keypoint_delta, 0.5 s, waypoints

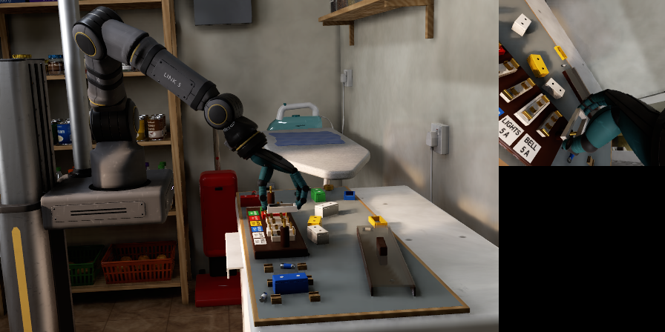R 52 290 1128, 0 98 -18, 100 0 1, 52, tips 12 7 105, 20 71 105, 6 72 105. Base. Camera 399, -1 18 98, 100 4 0

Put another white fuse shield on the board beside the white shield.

R501536518516499498486499502t503528495i499485498m499486497 B500500500
